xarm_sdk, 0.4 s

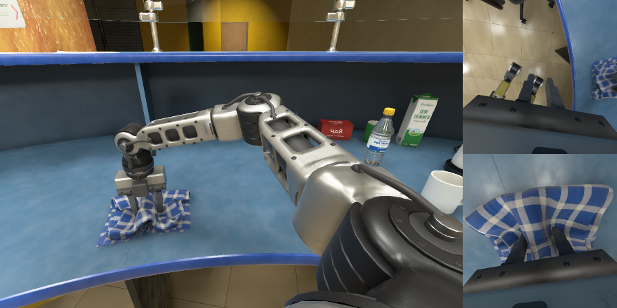R 526 -295 17, 2 0 -100, -64 -77 -1, 50. L 429 31 190, 0 0 -100, 35 -94 0, 24. Camera 91 -73 409, 52 -72 -46, -81 -58 0
right.set_servo_cartesian([526.2, -294.9, 17.5, -179.2, -0.9, -39.6])
right.set_gripper_position(385)
left.set_servo_cartesian([428.6, 30.7, 189.8, 179.9, 0.0, 20.2])
left.set_gripper_position(187)

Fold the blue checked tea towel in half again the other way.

right.set_servo_cartesian([520.8, -298.9, -4.5, -180.1, -0.2, -39.8])
right.set_gripper_position(850)
left.set_servo_cartesian([430.2, 29.6, 187.8, 180.0, 0.1, 20.2])
